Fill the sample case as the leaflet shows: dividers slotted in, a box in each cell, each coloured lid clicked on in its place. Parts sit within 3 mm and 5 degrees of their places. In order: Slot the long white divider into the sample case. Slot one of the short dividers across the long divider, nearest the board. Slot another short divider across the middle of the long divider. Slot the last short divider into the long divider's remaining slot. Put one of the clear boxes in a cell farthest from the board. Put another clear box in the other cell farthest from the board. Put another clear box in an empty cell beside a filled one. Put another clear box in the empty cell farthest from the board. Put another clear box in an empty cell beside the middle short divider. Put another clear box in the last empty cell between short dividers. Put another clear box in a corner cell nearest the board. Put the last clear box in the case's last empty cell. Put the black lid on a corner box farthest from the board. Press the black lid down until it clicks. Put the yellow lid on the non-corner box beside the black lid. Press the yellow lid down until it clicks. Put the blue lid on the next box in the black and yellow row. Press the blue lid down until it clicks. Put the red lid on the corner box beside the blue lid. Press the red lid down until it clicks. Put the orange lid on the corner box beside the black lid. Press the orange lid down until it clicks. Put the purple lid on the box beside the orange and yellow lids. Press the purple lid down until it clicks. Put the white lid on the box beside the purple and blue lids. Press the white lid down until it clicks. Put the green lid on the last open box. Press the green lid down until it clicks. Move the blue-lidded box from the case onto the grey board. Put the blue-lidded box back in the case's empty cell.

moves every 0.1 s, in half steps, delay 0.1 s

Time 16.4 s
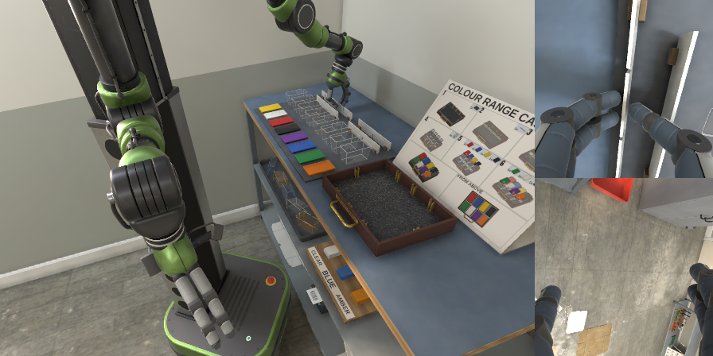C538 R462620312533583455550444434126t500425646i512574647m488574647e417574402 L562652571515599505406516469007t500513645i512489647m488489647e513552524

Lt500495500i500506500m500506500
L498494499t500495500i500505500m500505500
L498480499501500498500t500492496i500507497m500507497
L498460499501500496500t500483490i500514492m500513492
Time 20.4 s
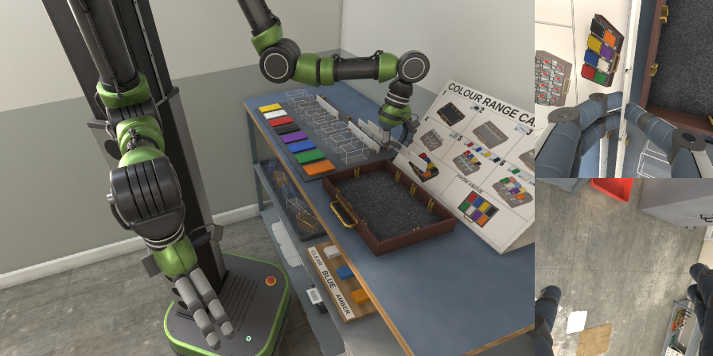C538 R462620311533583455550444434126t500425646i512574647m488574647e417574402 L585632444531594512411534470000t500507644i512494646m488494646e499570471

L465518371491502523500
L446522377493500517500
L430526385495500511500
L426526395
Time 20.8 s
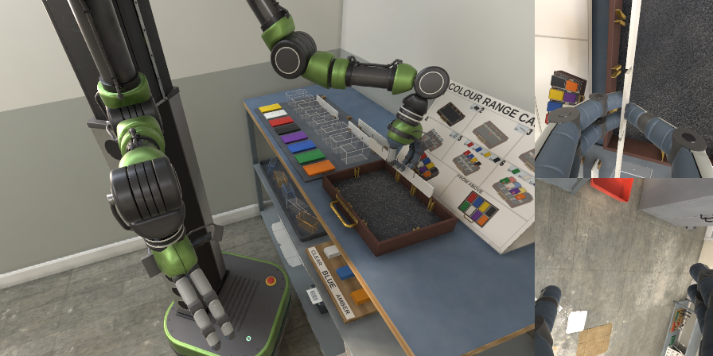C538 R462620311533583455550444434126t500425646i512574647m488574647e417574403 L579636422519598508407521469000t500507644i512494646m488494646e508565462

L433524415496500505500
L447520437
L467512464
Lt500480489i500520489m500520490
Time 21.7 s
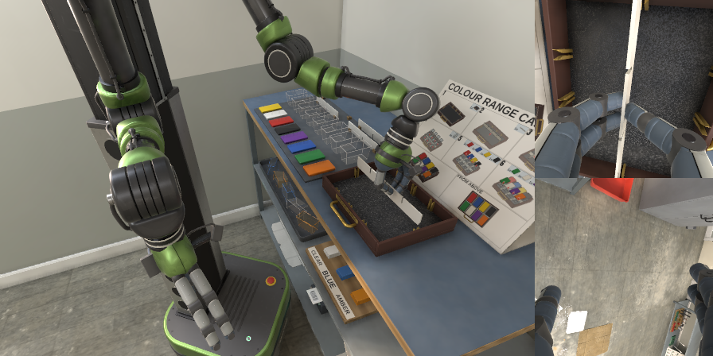C538 R462620311533583455550444434126t500425646i512574647m488574647e417574403 L568640406517598506407518469000t500508644i512494646m488494646e504564455

hold
L500498503
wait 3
L496510502503500500500
L493520503
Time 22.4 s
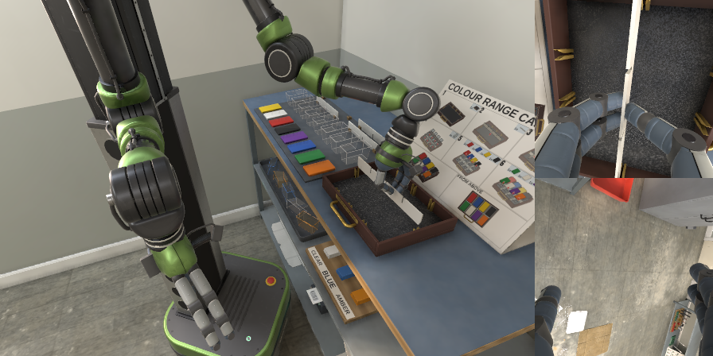C538 R462620311533583455550444434126t500425646i512574647m488574647e417574403 L568640407517598506407518469000t500508644i512494646m488494646e504564455

L493532503
L496536502
L498538503
L499536502
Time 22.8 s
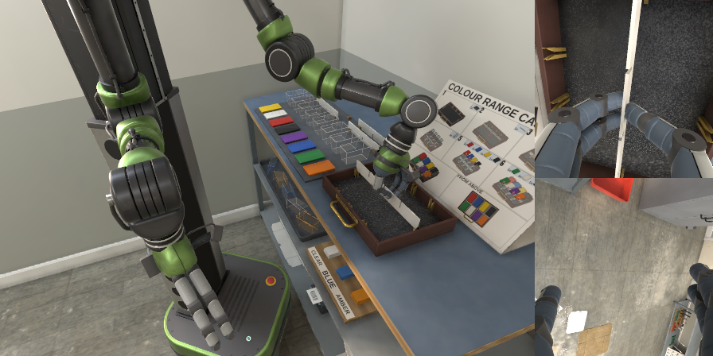C538 R462620311533583455550444434126t500425646i512574647m488574647e417574403 L567645407517598507407518469000t500508644i512494646m488494646e505564454

L499532502
L499528502
hold
L499508502
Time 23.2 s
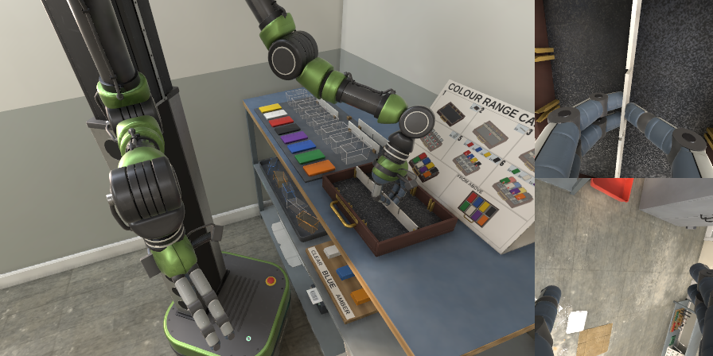C538 R462620311533583455550444434126t500425646i512574647m488574647e417574403 L567651407516598507407518469000t500508644i512494646m488494646e507562453

hold
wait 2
Lt500490495i500510495m500510495
Lt500501500i500501500m500501500
Lt500501500i500499500m500499500
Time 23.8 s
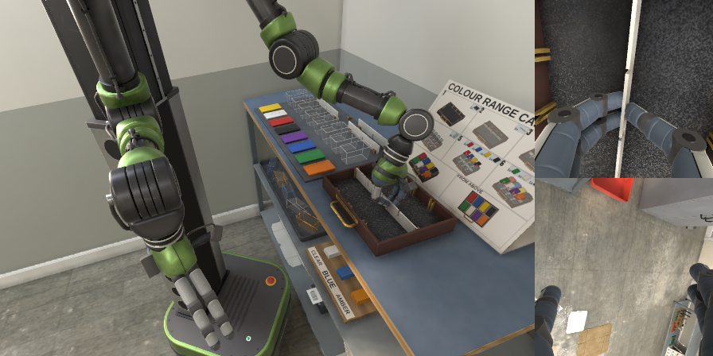C538 R462620311533583455550444434126t500425646i512574647m488574647e417574403 L568652407517598507407518469000t500508644i512494646m488494646e508562453

Lt500502500i500497500m500497500
Lt500503500i500496500m500496500
Lt500507500i500492500m500492500
Lt500507501
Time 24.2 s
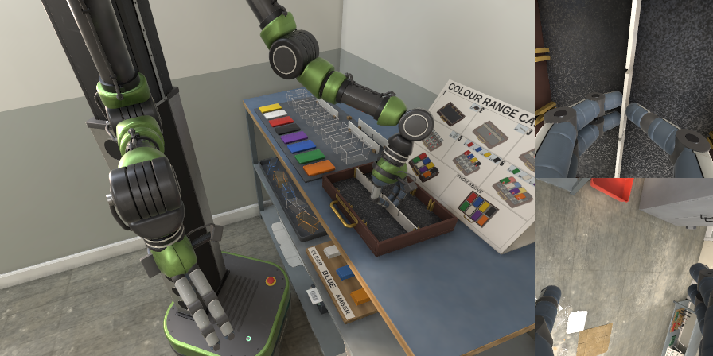C538 R462620311533583455550444434126t500425646i512574647m488574647e417574403 L567652407517598507407518469004t500511644i512490646m488490646e508562453

Lt500504501
hold
hold
L499486502
L499466502
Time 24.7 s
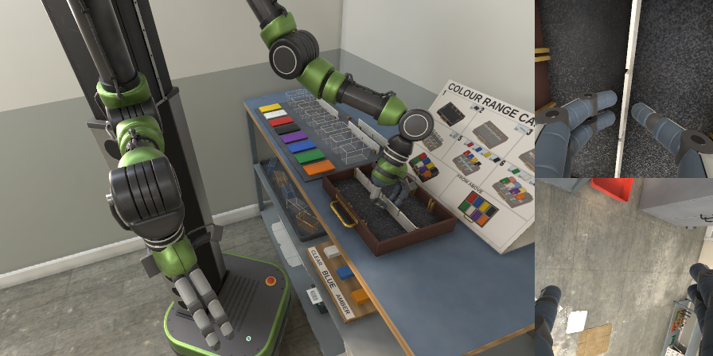C538 R462620311533583455550444434126t500425646i512574647m488574647e417574403 L568652407517598507407518469016t500517645i512484647m488484647e508562453

L498442506t500501500
L495420516
L493424547501500498500
L491450585501500496500
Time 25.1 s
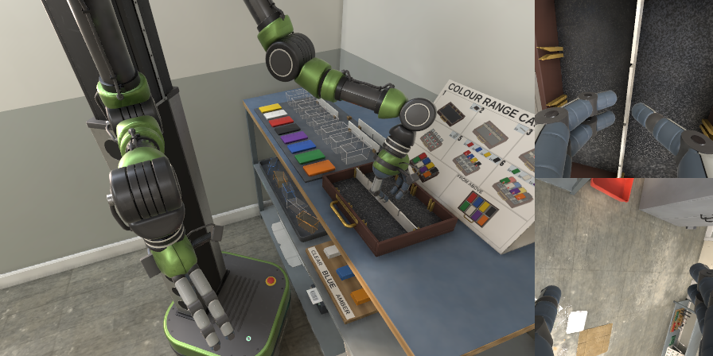C538 R462620311533583455550444434126t500425646i512574647m488574647e417574403 L568644407517598507407518469016t500517645i512484647m488484647e504564455

L487478617504500491500
L486494633506500485500
L484498639507500480500
L484500639507500480500
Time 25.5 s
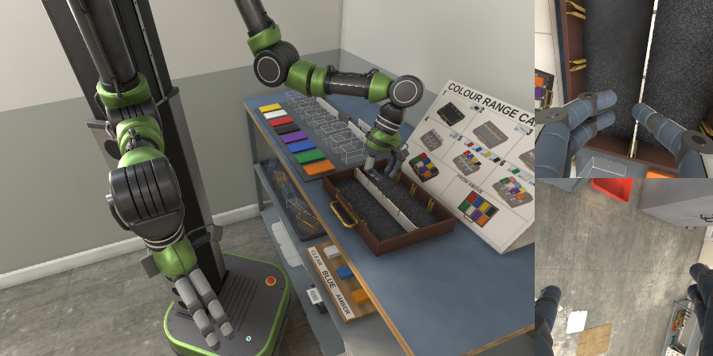C538 R462620311533583455550444434126t500425646i512574647m488574647e417574403 L566638424521597508408523469017t500517645i512484647m488484647e495571465

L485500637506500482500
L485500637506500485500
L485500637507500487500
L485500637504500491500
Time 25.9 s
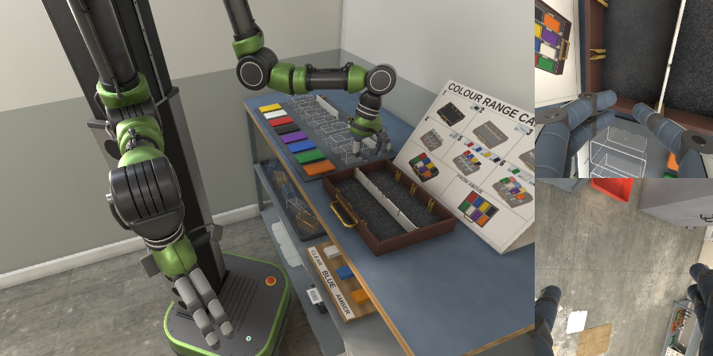C538 R462620311533583455550444434126t500425646i512574647m488574647e417574402 L564638447532594511411533470017t500517645i512484647m488484647e481576476

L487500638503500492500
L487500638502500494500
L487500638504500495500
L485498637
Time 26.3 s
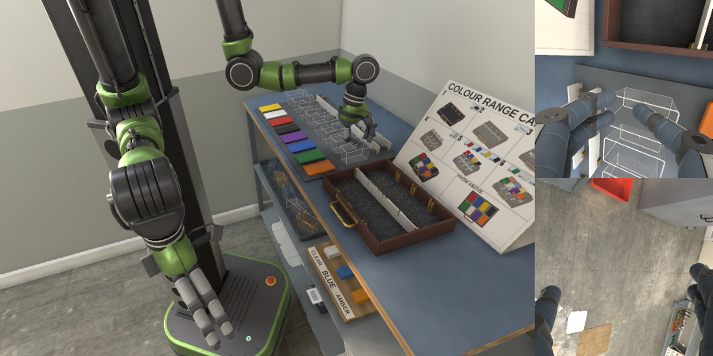C538 R462620311533583455550444434126t500425646i512574647m488574647e417574402 L562638470536593512412538471017t500517645i512484647m488484647e472578481

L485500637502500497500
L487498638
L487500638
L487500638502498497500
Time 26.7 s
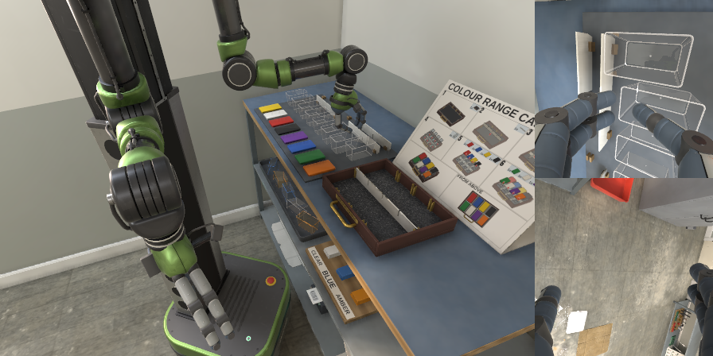C538 R462620311533583455550444434126t500425646i512574647m488574647e417574402 L559638493538592512413540471017t500517645i512484647m488484647e468578482

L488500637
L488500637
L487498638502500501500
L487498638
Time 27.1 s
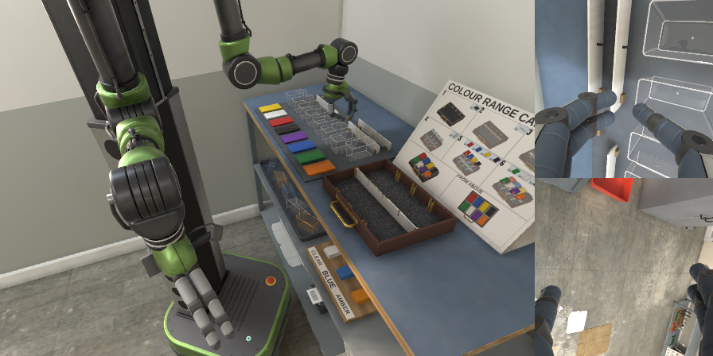C538 R462620311533583455550444434126t500425646i512574647m488574647e417574402 L557638516539591513414541471017t500517645i512484647m488484647e470578484

L488498639500500503500
L489498638499500504500
L489498635499500509500
L489498628497500515500
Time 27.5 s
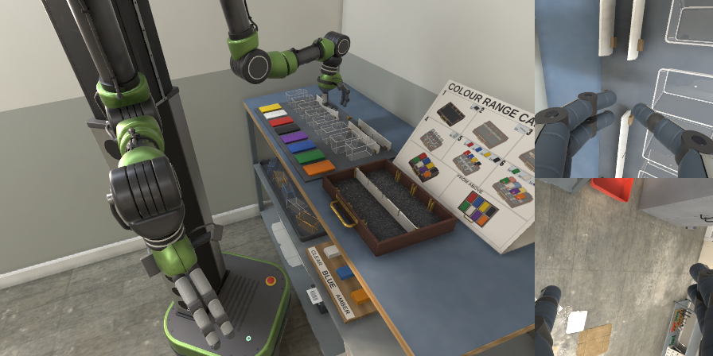C538 R462620311533583455550444434126t500425646i512574647m488574647e417574402 L555638540538592512413540471017t500517645i512484647m488484647e477577491

L490498609496500519500
L494496580496498519500
L495496548497498515500
L496496522
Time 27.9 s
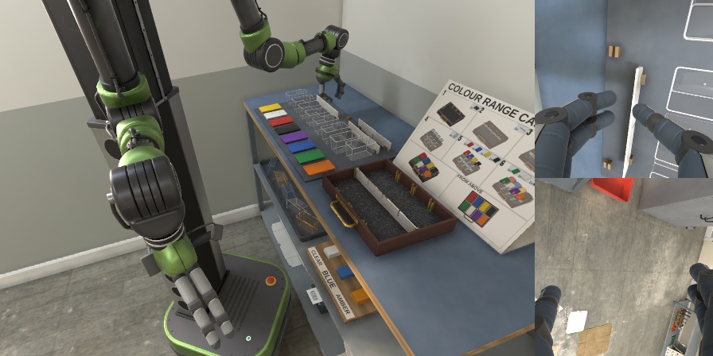C538 R462620312533583455550444434126t500425646i512574647m488574647e417574402 L553638559529595509410531470017t500517645i512484647m488484647e488572503

L495496506499500504500
hold
hold
hold
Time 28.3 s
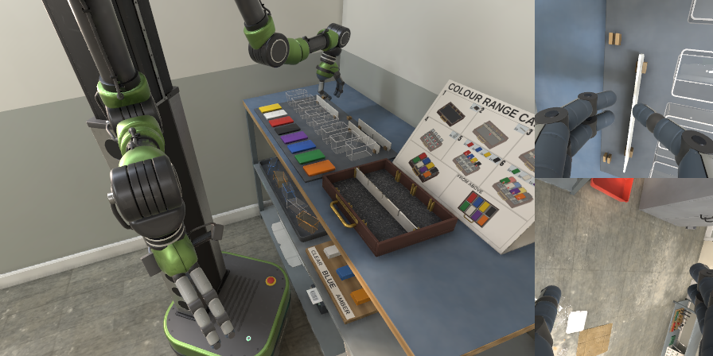C538 R462620312533583455550444434126t500425646i512574647m488574647e417574402 L553638562526596508409527470017t500517645i512484647m488484647e490571506

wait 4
L497498498
hold
hold
L498516499498500506500
L500536500496500512500
L502556501495500521500
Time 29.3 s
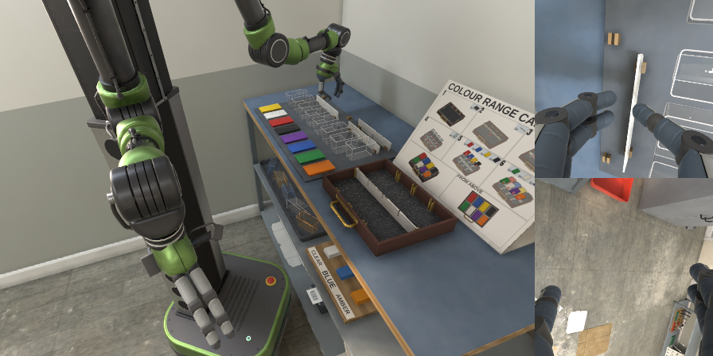C538 R462620312533583455550444434126t500425646i512574647m488574647e417574402 L553639561525597508408526470017t500517645i512484647m488484647e491571506

L502564501491500526500
L500558500494500523500
L498546499
L497526498
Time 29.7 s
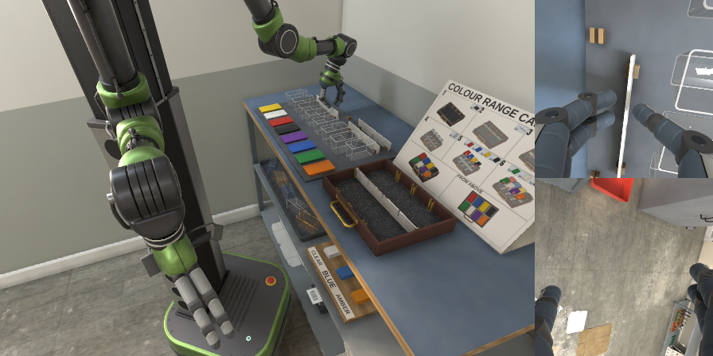C538 R462620312533583455550444434126t500425646i512574647m488574647e417574402 L553649562512599504406513469017t500517645i512484647m488484647e500565512

L495510496499500502500
hold
hold
hold
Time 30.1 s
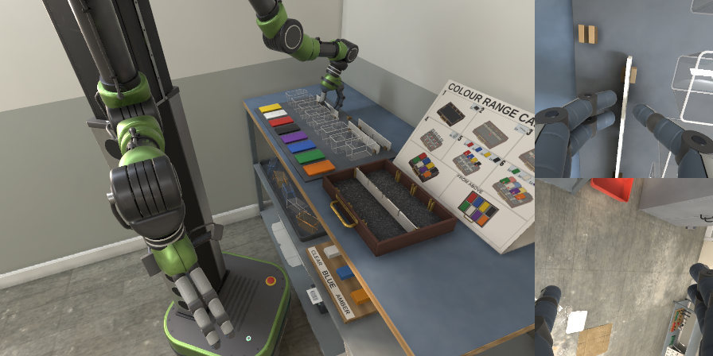C538 R462620312533583455550444434126t500425646i512574647m488574647e417574402 L553652561510599503406510469017t500517645i512484647m488484647e502563514

hold
Lt500495500i500505500m500505500
hold
L498498499t500495500i500505500m500505500
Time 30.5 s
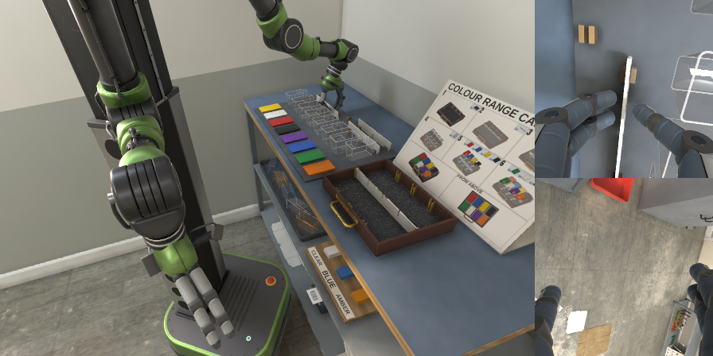C538 R462620312533583455550444434126t500425646i512574647m488574647e417574402 L553652561509600503406510469016t500517645i512485647m488484647e502563514

Lt500495500i500505500m500505500
Lt500495500i500505500m500505500
Lt500495500i500505500m500505500
Lt500495500i500505500m500505500
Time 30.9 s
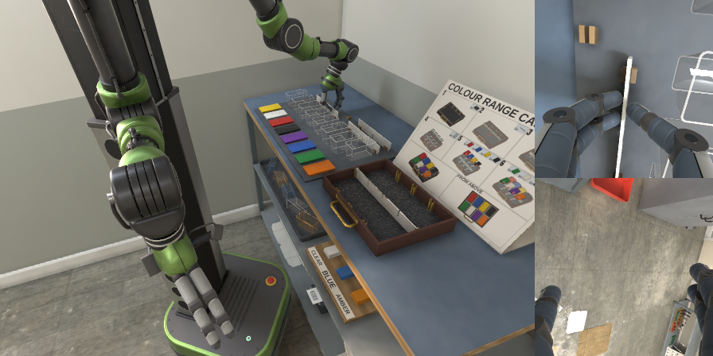C538 R462620312533583455550444434126t500425646i512574647m488574647e417574402 L553652561509600503406510469003t500510646i512491647m488491647e503563514

Lt500495497i500504498m500504498
Lt500489494i500508496m500508496
Lt500485491i500512493m500512493
L497490500501500498500i500511494
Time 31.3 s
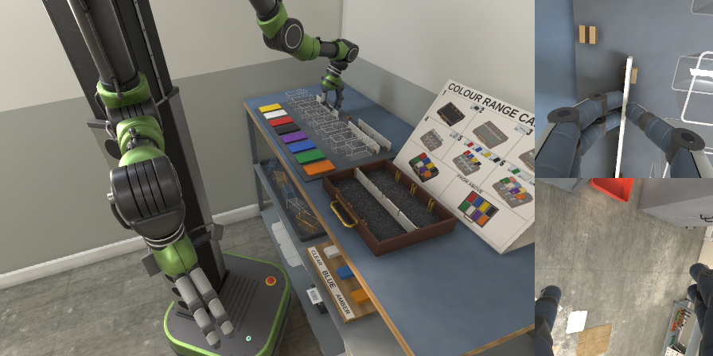C538 R462620312533583455550444434126t500425646i512574647m488574647e417574402 L553652561509600503406510469000t500508645i512493647m488493647e503563514

L496476499501500496500i500512495
L496460499504500488500m500512495
L496446499508500479500i500512495
L492436497509500470500
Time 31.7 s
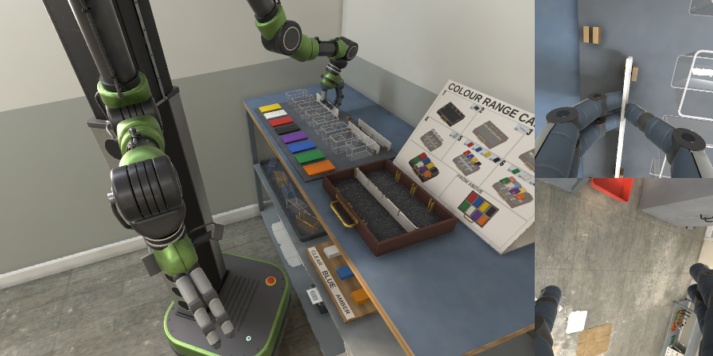C538 R462620312533583455550444434126t500425646i512574647m488574647e417574402 L553650562512599504406512469000t500507644i512493646m488493646e500565512

L492428497512500467500
L492432497511500468500
L495442496508500476500
L497458498505500484500
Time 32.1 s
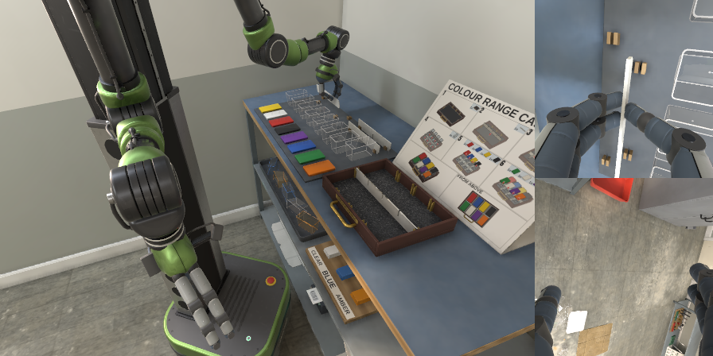C538 R462620312533583455550444434126t500425646i512574647m488574647e417574402 L553639561529595510410531470000t500507644i512493646m488493646e489572504

L498476499
hold
hold
hold
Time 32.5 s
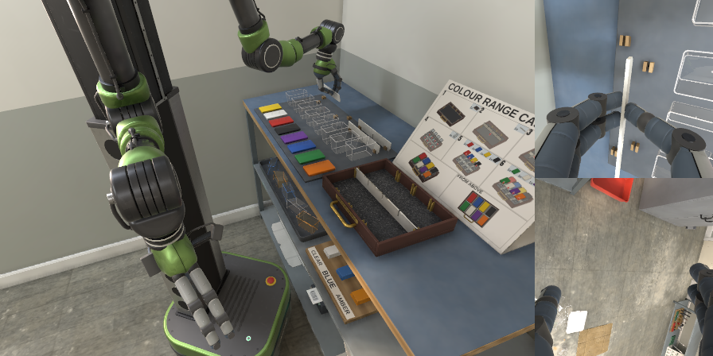C538 R462620312533583455550444434126t500425646i512574647m488574647e417574402 L553633561536593511412537471000t500507644i512493646m488493646e485573502

hold
L500498490504498495500
L502498474504492491500
L505498442505480486500
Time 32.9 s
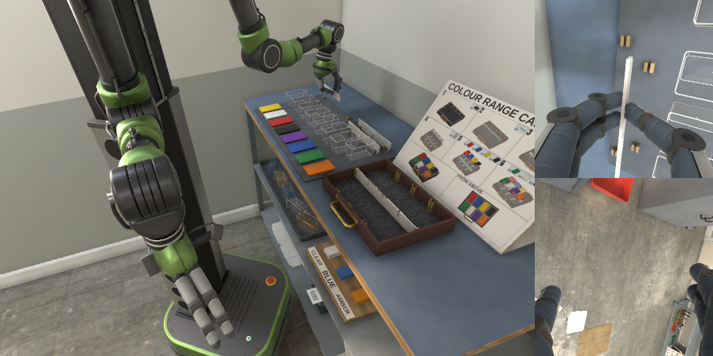C538 R462620312533583455550444434126t500425646i512574647m488574647e417574402 L553633561537592513413539470000t500507644i512493646m488493646e485573501

L508496410505470486500
L512494385504460491500
L515494370502456494500
L517496364498454499500
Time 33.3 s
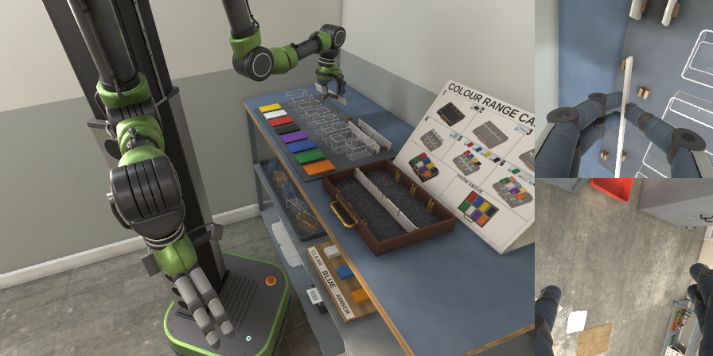C538 R462620312533583455550444434126t500425646i512574647m488574647e417574402 L555633546539589522422545457000t500507644i512493646m488493646e478576493

L518496362496452502500
L518496365495452504500
L518496365494452505500
L518496365491454506500
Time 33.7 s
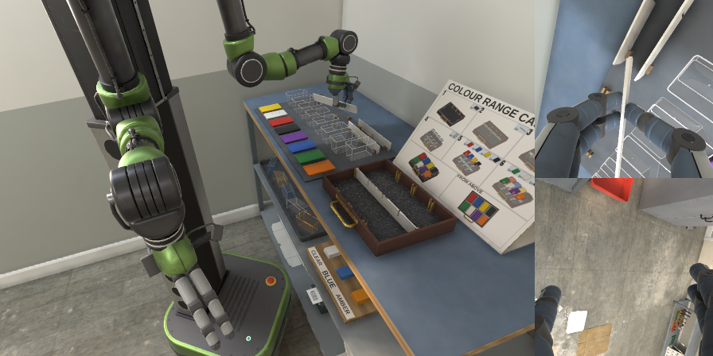C538 R462620311533583455550444434126t500425646i512574647m488574647e417574402 L559632524531590532437544436000t500507644i512493646m488493646e473577486

L519496368488454506500
L517494374484456508500t500487494i500513494
L518494380480458510500
L517494384476458510500
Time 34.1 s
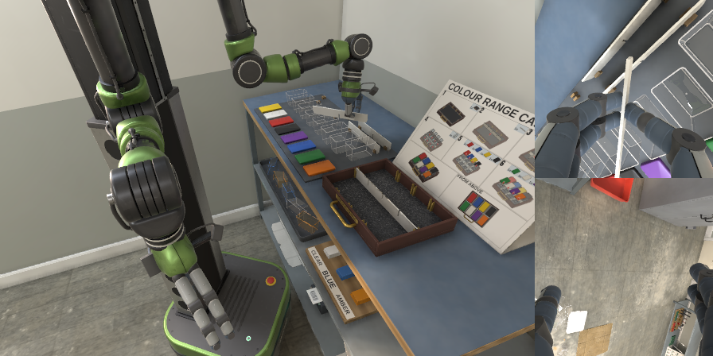C538 R462620311533583455550444434126t500425646i512574647m488574647e417574402 L562632502518593533454537419000t500508644i512493646m488493646e474577484

L518494387474458508500
L517496381478458506500
L519494375483456503500
L520496369489454502500
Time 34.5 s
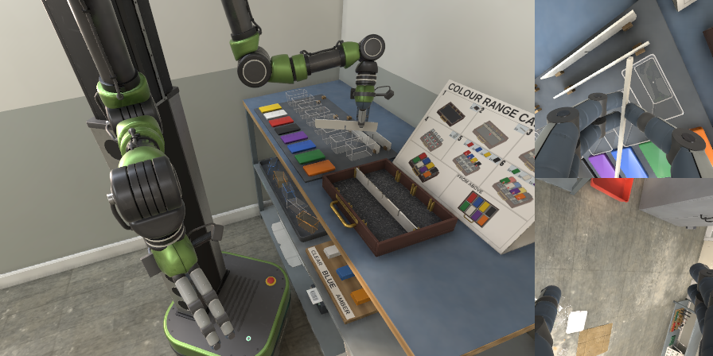C538 R462620311533583455550444434126t500425646i512574647m488574647e417574402 L565631482507597524475525407000t500508644i512493646m488493646e479577483

L520498366490452500500
L520506366490452500500
L520516366491452499500
L519530368491452499500
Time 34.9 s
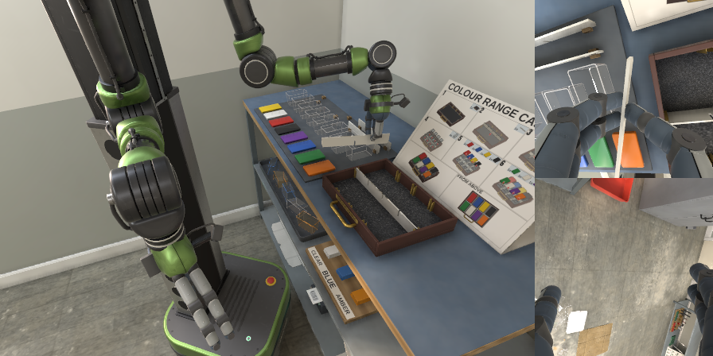C538 R462620311533583455550444434126t500425646i512574647m488574647e417574402 L569632459500598520501520402000t500508644i512493646m488493646e483576479

L519540375492454497500
L514540395492462497500
L511534419494472495500
L507522453495484496500
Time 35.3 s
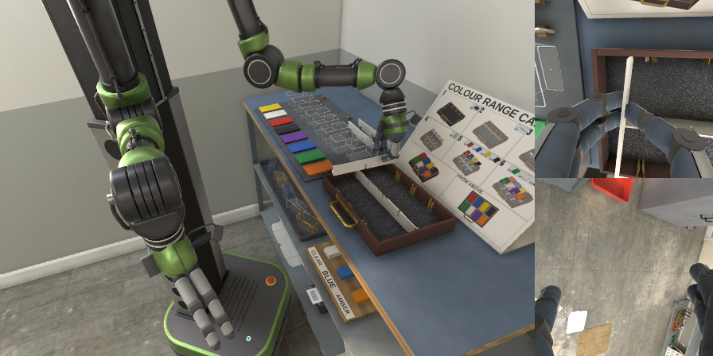C538 R462620311533583455550444434126t500425646i512574647m488574647e417574402 L572638439496599516526517405000t500508644i512493646m488493646e487575475

L504510478497492498500
hold
hold
hold
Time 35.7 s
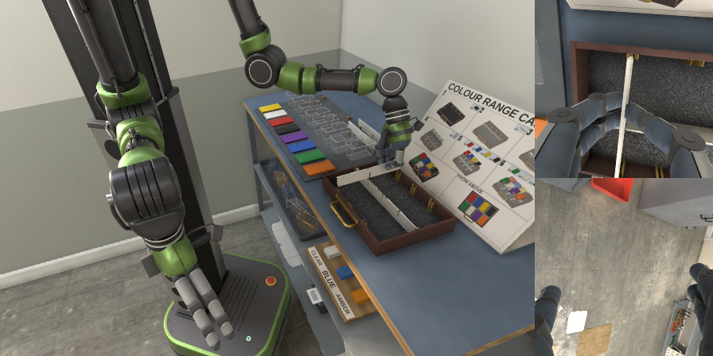C538 R462620311533583455550444434126t500425646i512574647m488574647e417574403 L572640435496599514531515406000t500508644i512493646m488493646e488574473

hold
hold
hold
L499498504t500487494m500513494
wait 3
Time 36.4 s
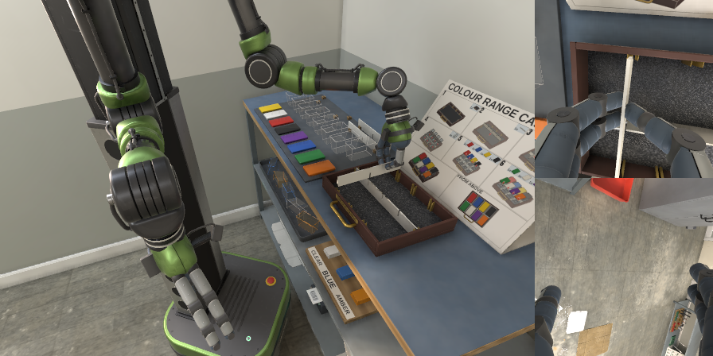C538 R462620311533583455550444434126t500425646i512574647m488574647e417574402 L573640435496599514531515406000t500508645i512493646m488493646e488574473

hold
L499510502
L500520503500498500500
L500530503
L500534503
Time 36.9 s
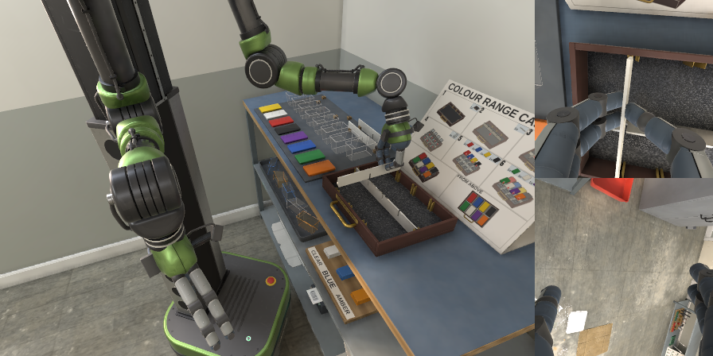C538 R462620311533583455550444434126t500425646i512574647m488574647e417574402 L573642435496599514531515406000t500508645i512493646m488493646e489574473

L499538502
L497538500
L498534499
L497530500
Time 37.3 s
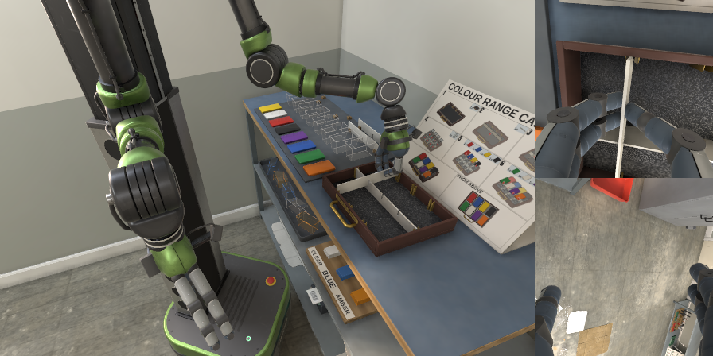C538 R462620311533583455550444434126t500425646i512574647m488574647e417574402 L573648435496599514531515406000t500508645i512493646m488493646e490574473

L497520500
hold
hold
hold
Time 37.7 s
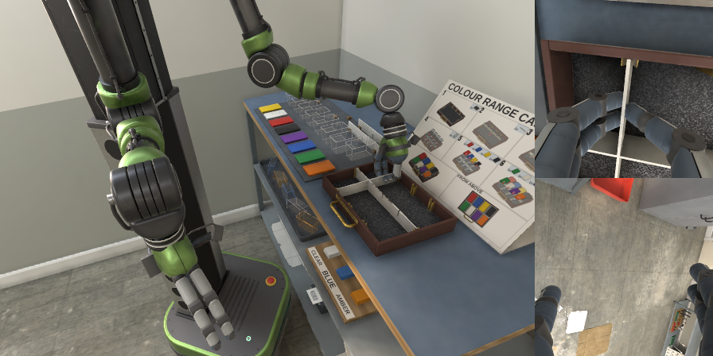C538 R462620311533583455550444434126t500425646i512574647m488574647e417574402 L573652435496599514531515406000t500508645i512493646m488493646e490574472

hold
hold
Lt500493497i500506497m500507497
Lt500501500i500501500m500501500
Lt500502500i500498500m500498500
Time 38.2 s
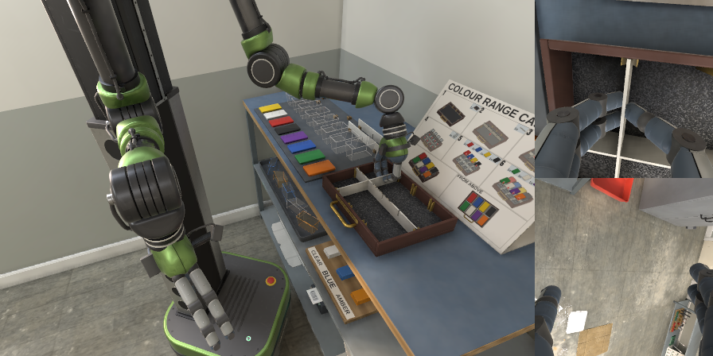C538 R462620311533583455550444434126t500425646i512574647m488574647e417574403 L573652435496599514531515406000t500508645i512493646m488493646e490574472

Lt500503500i500497500m500497500
Lt500503500i500496500m500496500
Lt500506500i500493500m500493500
hold
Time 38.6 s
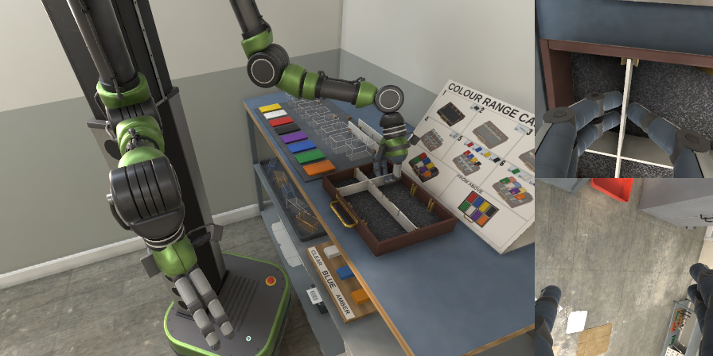C538 R462620311533583455550444434126t500425646i512574647m488574647e417574402 L573652435496599514531515406005t500512645i512490646m488490647e490574472

hold
Lt500502501
hold
L497488500
L497466500
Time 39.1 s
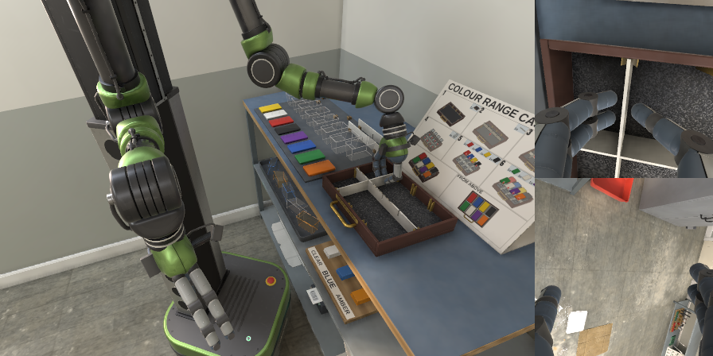C538 R462620311533583455550444434126t500425646i512574647m488574647e417574402 L573652435496599514531515406015t500517645i512485647m488484647e490574472

L499442504500502500500
L500420510500508500500
L501426523502518501500
L505450538502530501500
